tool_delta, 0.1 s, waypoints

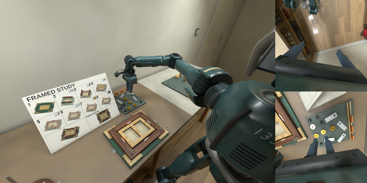R -27 485 709, 1 100 0, -57 1 82, 24. L 141 375 -98, 0 100 0, 21 0 -98, 110. Base. Camera 1432, 4 57 82, 100 -6 0

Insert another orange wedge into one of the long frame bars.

R489565500499500495500 L500500500 B500500500
